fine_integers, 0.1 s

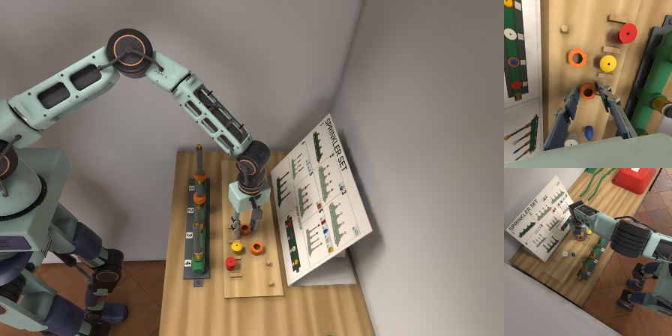R 592 32 36, -1 0 -100, -91 -42 1, 45. Base. Camera 507 -563 912, 10 69 -72, 100 -6 8
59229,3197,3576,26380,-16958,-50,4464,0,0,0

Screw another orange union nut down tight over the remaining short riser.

59229,3197,3576,26380,-16958,-50,470,-15,-10,0
